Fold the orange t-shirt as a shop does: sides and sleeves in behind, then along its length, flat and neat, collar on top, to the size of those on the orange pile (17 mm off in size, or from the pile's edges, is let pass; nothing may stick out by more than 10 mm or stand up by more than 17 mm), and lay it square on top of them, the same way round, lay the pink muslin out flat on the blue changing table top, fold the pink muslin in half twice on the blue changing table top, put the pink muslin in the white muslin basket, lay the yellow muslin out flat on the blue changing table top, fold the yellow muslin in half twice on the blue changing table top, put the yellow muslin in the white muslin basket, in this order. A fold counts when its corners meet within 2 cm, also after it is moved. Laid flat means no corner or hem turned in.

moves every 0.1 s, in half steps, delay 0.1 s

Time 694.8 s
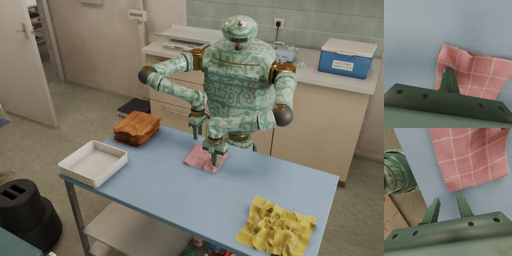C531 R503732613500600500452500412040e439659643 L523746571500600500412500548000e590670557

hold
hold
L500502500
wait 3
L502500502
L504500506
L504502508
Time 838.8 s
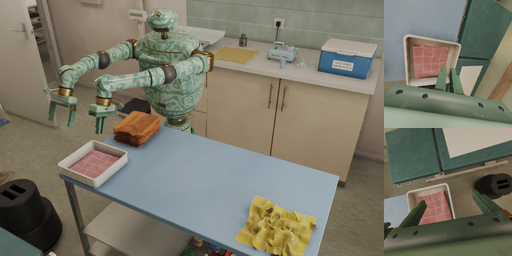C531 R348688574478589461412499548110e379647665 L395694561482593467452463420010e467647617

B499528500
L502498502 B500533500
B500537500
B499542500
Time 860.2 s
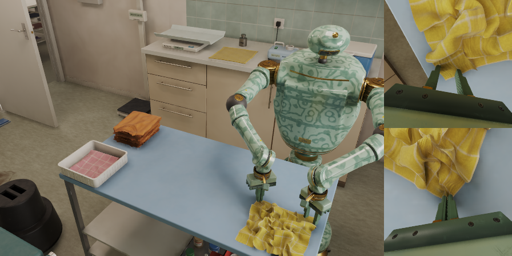C531 R567746512500600500403500477002e545668577 L612746483501600500451501587036e674665509

L502478502500482502500
L504486504500472502500
L504490504500466500500
L504492502500464498500
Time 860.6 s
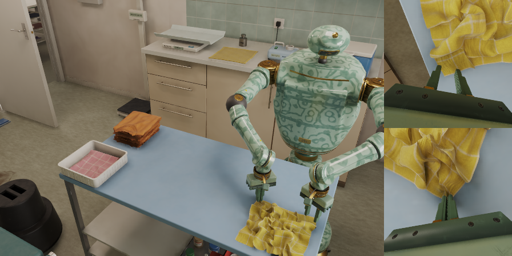C531 R567746512500600500403500477002e545668577 L612742484500600500440500580033e676663508

L502494502500462500497
L504494504500462500500
L504496504502462500500
L502496502502462500500
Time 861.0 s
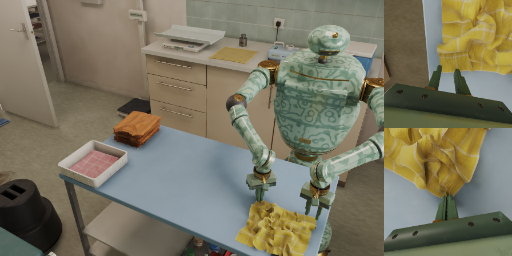C531 R567746512500600500403500477002e545668577 L613741484500600500419500558030e678663507

L502498502500464500500
L502498502500464500500
L502498502500462500497
L502500502500462500500
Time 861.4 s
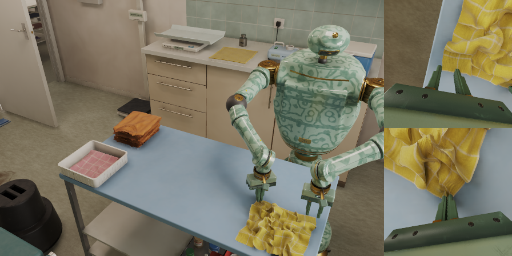C531 R567746512500600500403500477002e545668577 L614740485500600500407500537030e679663507

L502500502500462500500
L500500500500464498500
L500500498500464498500
L500500500500462500500
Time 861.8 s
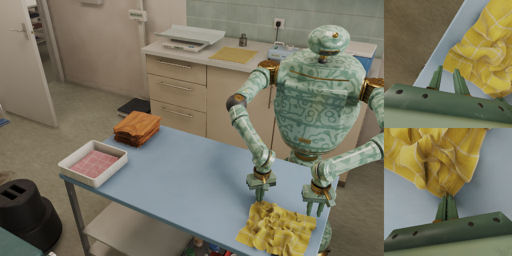C531 R567746512500600500403500477002e545668577 L614740485500600500400500510027e679664507

L500500500500462500500
L500502498500462500500
L498502498500462500500
L498502498500462500500
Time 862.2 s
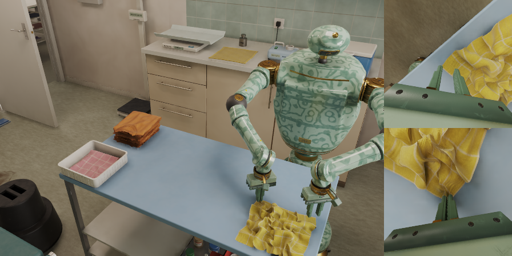C531 R567746512500600500403500477002e545668577 L614741484500600500402500481027e679665507

L498502498500464500500
L498504498500466500500
L498502498500478500500
hold
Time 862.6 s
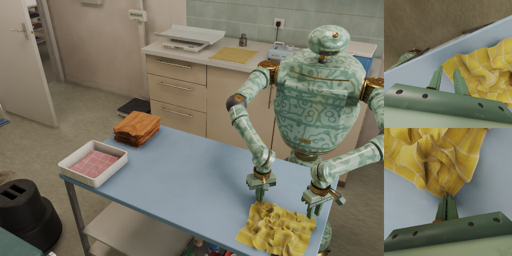C531 R567746512500600500403500477002e545668577 L614741484500600500410500456027e679666508

hold
hold
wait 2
L500502500
hold
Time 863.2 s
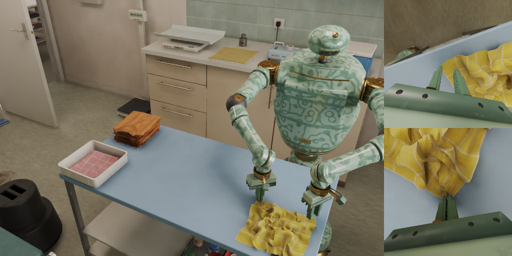C531 R567746512500600500403500477002e545668577 L613741484500600500412500452027e679666508

hold
hold
L498506500
L498512498
L498514498
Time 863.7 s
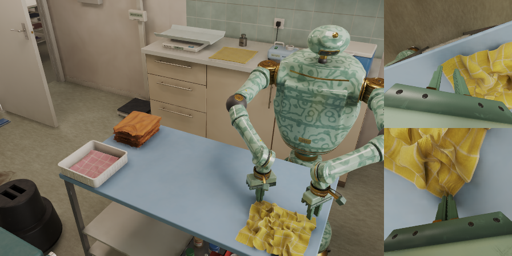C531 R567746512500600500403500477002e545668577 L613742484500600500412500452027e678667508

L498512500
L498508500
L500506500
hold
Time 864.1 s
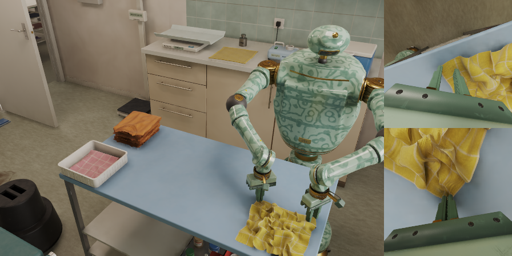C531 R567746512500600500403500477002e545668577 L613745483500600500412500452027e677669508

hold
hold
L500500500
L500504500
L500506500
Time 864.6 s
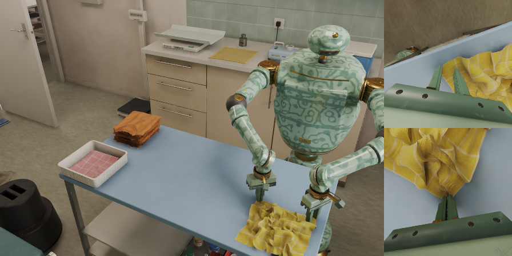C531 R567746512500600500403500477002e545668577 L613745483500600500412500452027e677669508

L500506500
L500506500
L500506502
L500508502
hold
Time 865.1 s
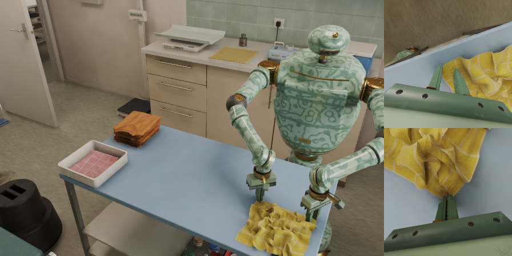C531 R567746512500600500403500477002e545668577 L613746483500600500412500452027e677669509

hold
L500506500
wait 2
L500506502500500500494
hold
L500506500
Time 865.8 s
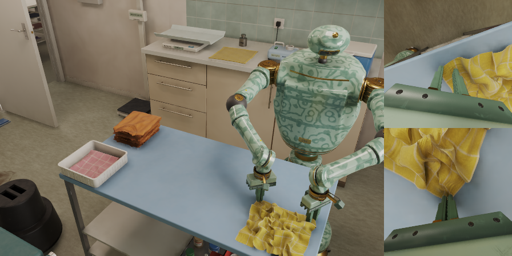C531 R567746512500600500403500477002e545668577 L613746483500600500412500452022e677669509

hold
L500506500502500502496
hold
L500506500500500500500
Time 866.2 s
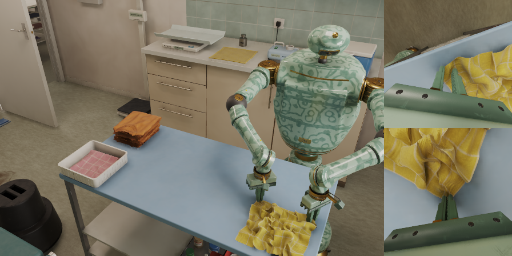C531 R567746512500600500403500477002e545668577 L613746483500600500412500452018e677670509

hold
hold
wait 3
L500506500500500500495
hold
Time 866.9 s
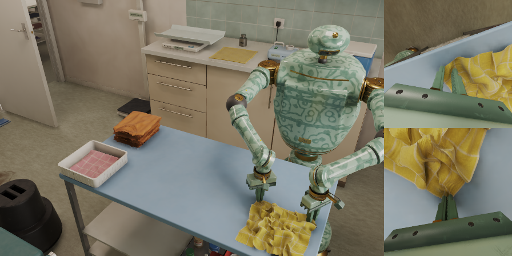C531 R567746512500600500403500477002e545668577 L613746483500600500412500452018e677670509

hold
hold
L500508500500500500496
hold
L502506500
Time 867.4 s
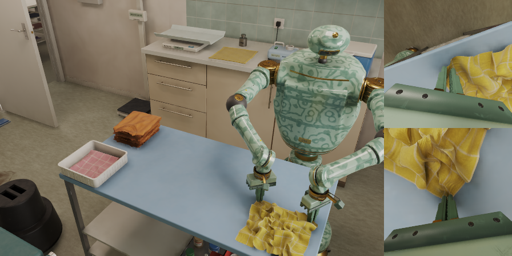C531 R567746512500600500403500477002e545668577 L613746483500600500412500452009e677670509

hold
L500506500502498500497
hold
L500508500500500500505
hold
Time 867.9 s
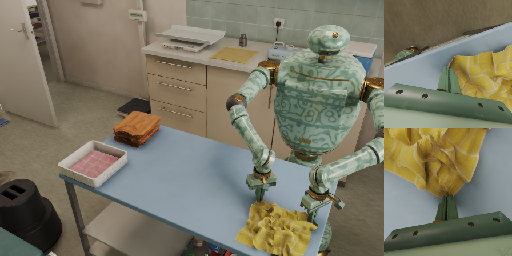C531 R567746512500600500403500477002e545668577 L613746483500600500412500452003e677670509

L502506502500500500497
hold
hold
hold
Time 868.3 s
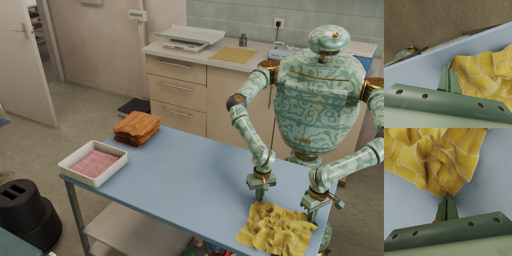C531 R567746512500600500403500477002e545668577 L613746483500600500412500452002e677670508

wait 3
L502508500
hold
hold
R500494500502500502500 L502496502
R498482500 L502482502
R498468500 L500468500
R498460502 L500462502
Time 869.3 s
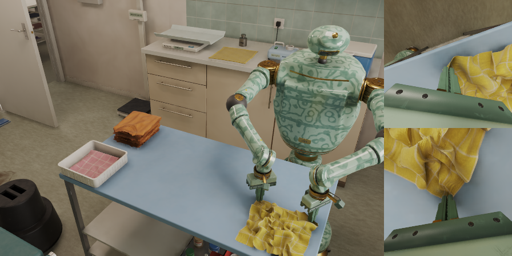C531 R566745512499600501403500477002e545666577 L613745483500600500412500452002e678669508

R496458500498500502500 L500460500498502502500
R494458500496498502500 L500458500496504502500
R490454500494498502500 L498454496496506502500
R486450500494498502500 L498450496496506502500
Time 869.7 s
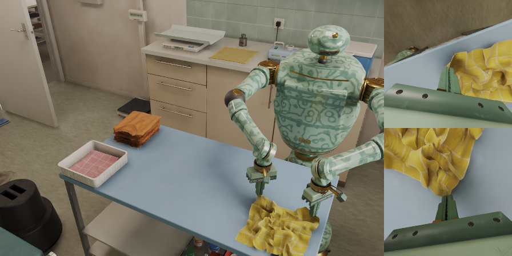C531 R565736512498600499403498477002e543661578 L613737483499600498412498453002e680664507

R484450500494498504500 L496448496494506502500
R482448498494498504500 L496448494492506504500
R482444496492498504500 L496444492492506504500
R482442496490498506500 L496442492490504504500
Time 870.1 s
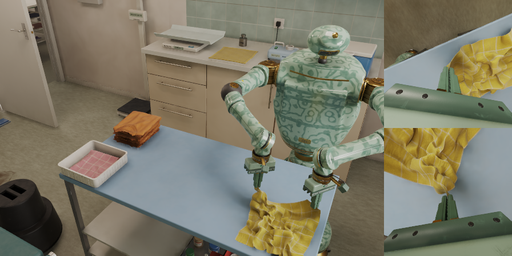C531 R562726511496600494403495475002e539654581 L612726482497600494410495457002e681657506

R482440496490498508500 L494440492488504506500
R480438496488498508500 L494438490486504506500
R478438494486498508500 L492438488486504506500
R478438492486498508500 L490438488486504506500
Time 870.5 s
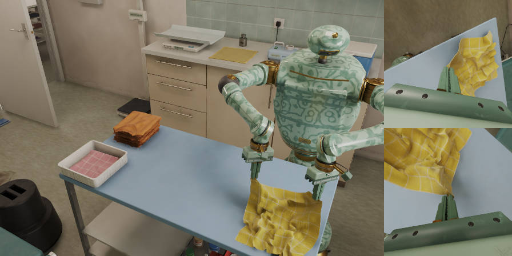C531 R558713510492599486404488475002e536647584 L611713480493599486409488461002e684650506

R476438492486498508500 L488438488486506508500
R476436490486498508500 L488436486484506508500
R478436488486500508500 L488434484484504508500
R478438488486500508500 L488436484484504506500
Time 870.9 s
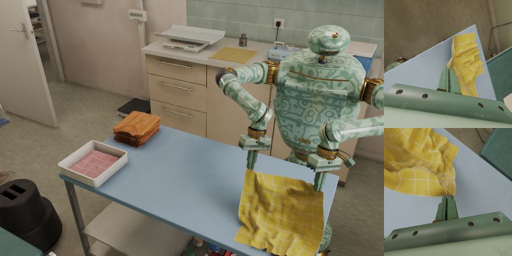C531 R553700508486596476405480475002e533640589 L608700477487596476408479466002e686644507

R478438486486498510500 L488438482484504506500
R478438484484498510500 L486440482484504508500
R480440482484500510500 L486440482484504508500
R480444482484500508500 L486444482484502508500
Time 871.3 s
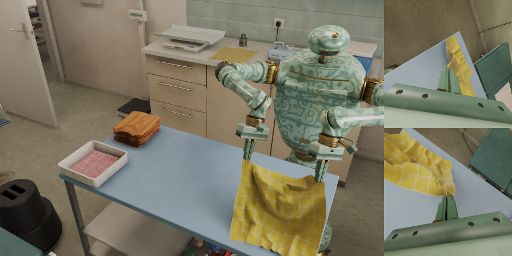C531 R548686505481592465407471476002e532634592 L605687473481592465409471472002e686638508

R480444480484500508500 L484444480484502508500
R478446480484500508500 L484446480484502508500
R478446480484500510500 L484448478482502508500
R480450482486500508500 L486452478484502506500
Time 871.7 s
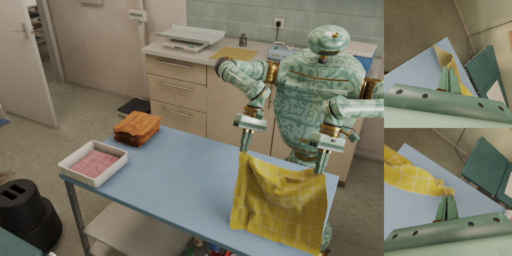C531 R543675500475586455409464480002e533630594 L602675468476586455410463477002e686634509

R480452482486500508500 L486454480486502506500
R480456482486500508500 L486456480486500506500
R482460482488500508500 L486458480486502506500
R484462482488500506500 L486462482488502506500
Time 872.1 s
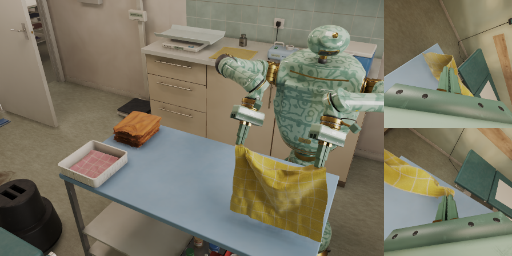C531 R539665496471579447411457484002e533627595 L599665464472580447412457482002e684631510

R484464484488500506500 L486464482488502506500
R484468486490500506500 L488468484490500506500
R486470486492500506500 L490472486490500504500
R490474488492500504500 L490476488492502504500
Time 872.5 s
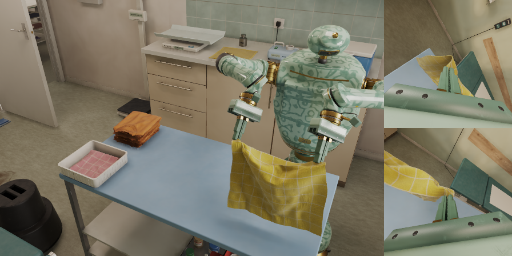C531 R535657492467574441413452488002e534626595 L596658460468574441413452487002e682629511

R494484494 L494484492
L498494498498500502500
hold
hold
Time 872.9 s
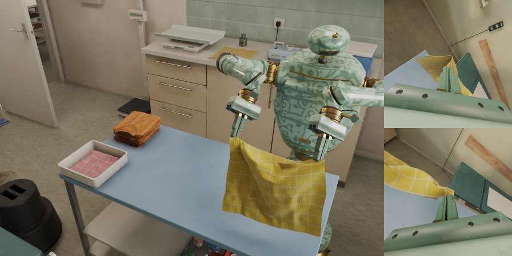C531 R534654491466571438414450489002e534626594 L594654458466571438414450489002e681629512

hold
L502498502
hold
hold
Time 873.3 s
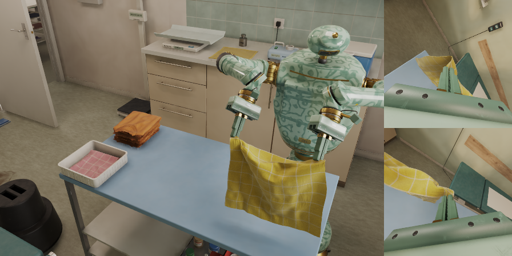C531 R534654491466571438414450489002e534626594 L594655458466571438414450489002e681629512

hold
hold
hold
hold
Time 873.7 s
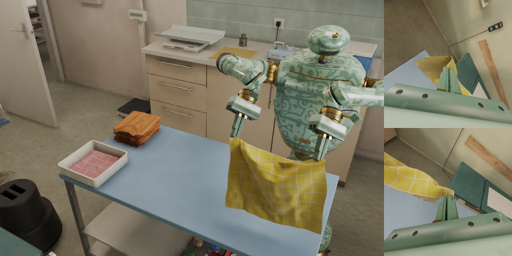C531 R534654491466571438414450489002e534626594 L595654458466571438414450489002e681628512

hold
hold
hold
hold
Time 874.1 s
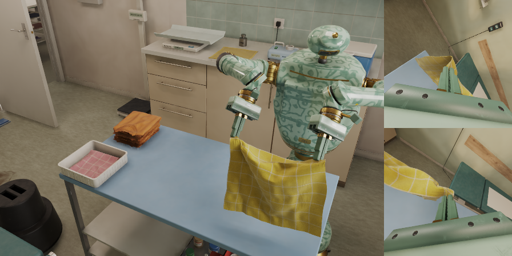C531 R534654491466571438414450489002e534626594 L595654458466571438414450489002e681628512

hold
hold
hold
hold
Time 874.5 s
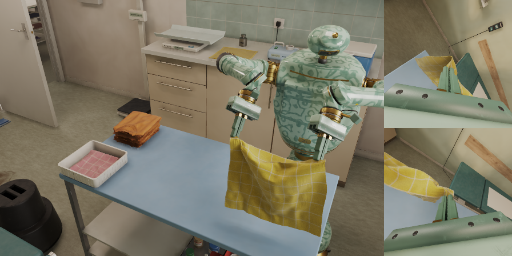C531 R534654491466571438414450489002e534626594 L595654458466571438414450489002e681628512

hold
hold
hold
hold
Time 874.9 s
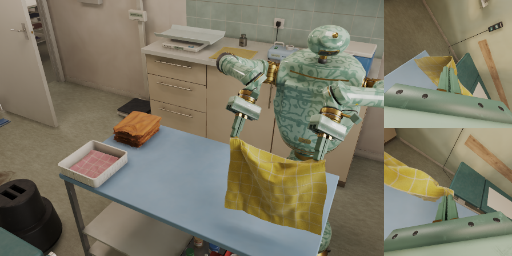C531 R534654491466571438414450489002e534626594 L595654458466571438414450489002e681628512

hold
hold
hold
hold
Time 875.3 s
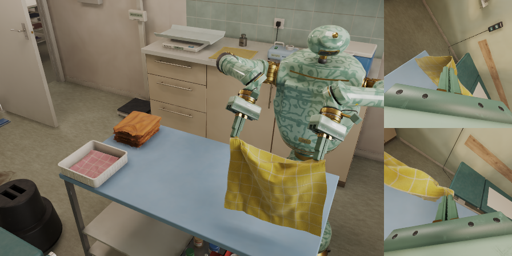C531 R534654491466571438414450489002e534626594 L595654458466571438414450489002e681628512

hold
hold
hold
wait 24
R494506508 L498508508
